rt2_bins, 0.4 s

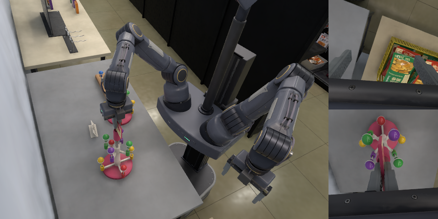R 513 -79 321, 0 0 -100, -97 23 0, 4. L 380 403 394, 0 0 -100, 0 100 0, 110. Base. Camera 857 428 1068, -54 -44 -72, -73 67 13

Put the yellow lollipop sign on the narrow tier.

0 130 127 112 129 130 128 254 128 128 128 128 128 128 0 128 128 128
